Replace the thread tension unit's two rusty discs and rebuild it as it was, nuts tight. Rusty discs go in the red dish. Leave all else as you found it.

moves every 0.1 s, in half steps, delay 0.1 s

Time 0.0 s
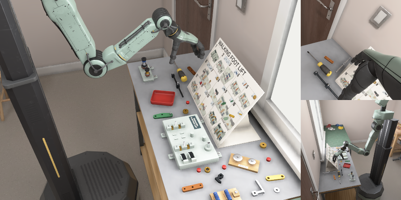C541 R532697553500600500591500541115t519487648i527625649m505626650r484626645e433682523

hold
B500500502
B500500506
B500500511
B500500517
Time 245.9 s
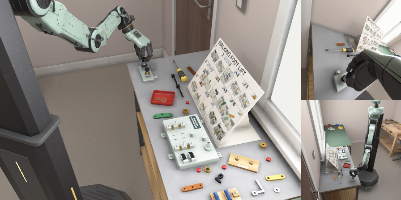C541 R482724599503600499582497443019t515536648i531572649m507576650r486551567e428657532

Rt502495500i500508500m500505500r500499504
Rt503494500i500510501r500499506
Rt503497501i500506501m501503500r500499506
R500496500500498500500t502498501i500503501m501502500r500499507
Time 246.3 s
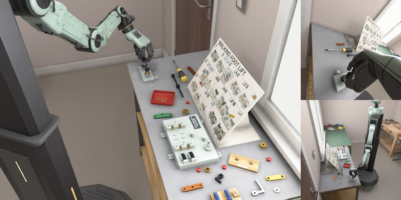C541 R482724599503600499582497443032t518530648i531581650m507581650r486550573e428657532

R499488497499492502500m501502500r500499506
R500476496499482502500r500499505
R500462496499474502500
R498454493500468500500t500499500i500502500m500502500
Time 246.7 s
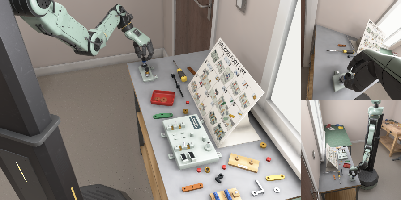C541 R482719598502600499588498453034t519529649i531582650m508583650r486549579e426662527

R493454486501464498500t500495500i500505500m500505500
R487462478498462499500t500492500i500508500m500508500
R483470472498456499500t500490500i500510500m500510500
R481474467500448500500t500491500i500509500m500509500
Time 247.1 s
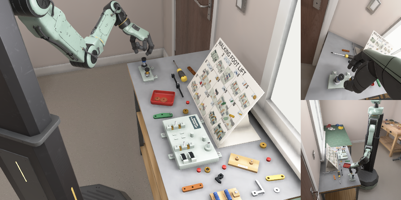C541 R479710593503600499599497487052t519521649i531592650m508592650r486549579e423670515

R478474459500448500500
R475470454500448500500m500502500
R474470451500446500500
R473470448500446500500
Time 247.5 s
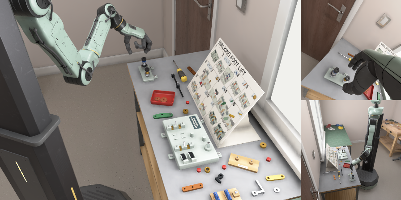C541 R474704584503600501597497522060t519517649i531596650m508596650r486549579e418679497

R473472453500450500500
R478474459500456500500
R484480470499468502500
R490488481499480502500
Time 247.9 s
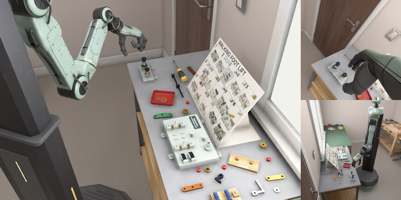C541 R469698575503600502585497553060t519517649i531596650m508596650r486549579e415683485

R495496491500490500500
R499498497500496500500
R500500500
hold
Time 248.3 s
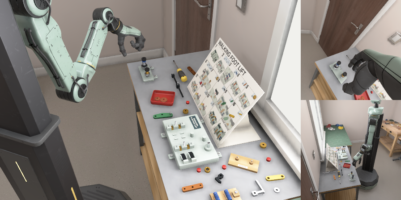C541 R469697574503600502582497557060t519517649i531596650m508596650r486549579e415683483

hold
hold
hold
hold
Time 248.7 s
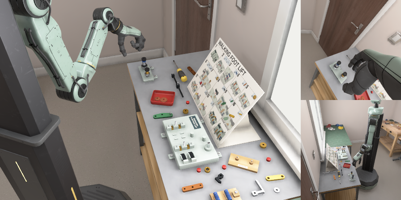C541 R469697574502600502582497557060t519517649i531596650m508596650r486549579e415683484

hold
hold
hold
hold
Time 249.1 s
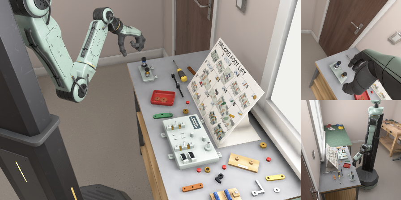C541 R469697574502600502582497557060t519517649i531596650m508596650r486549579e415683484

done
